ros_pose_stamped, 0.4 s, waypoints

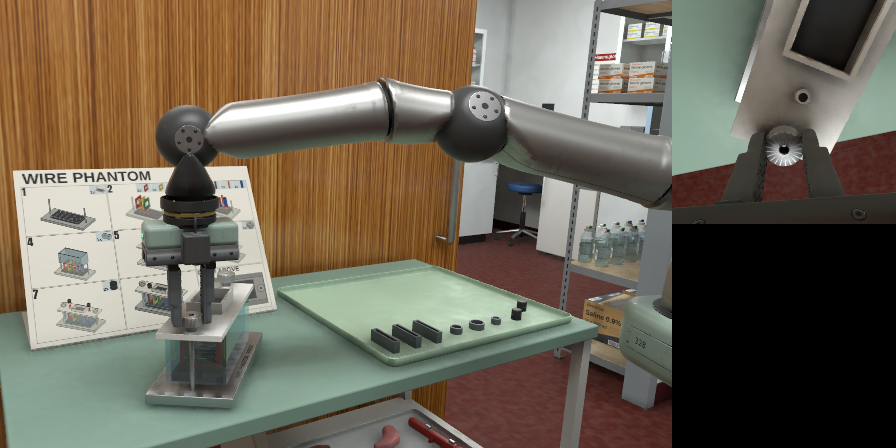R 764 -79 981, 0 0 -100, -98 -21 0, 26. Base. Camera 739 644 1242, -21 -96 -19, -98 21 4
pose: {position: {x: 0.7635, y: -0.0790, z: 0.9814}, orientation: {x: 0.777, y: -0.630, z: 0.001, w: 0.002}}
gripper: {position: 0.0257}
base: {forward: 0.0000, left: 0.0000, turn_left: 0.000}

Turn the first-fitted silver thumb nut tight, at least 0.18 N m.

pose: {position: {x: 0.7643, y: -0.0784, z: 0.9813}, orientation: {x: 0.777, y: -0.630, z: 0.001, w: 0.002}}
gripper: {position: 0.0377}
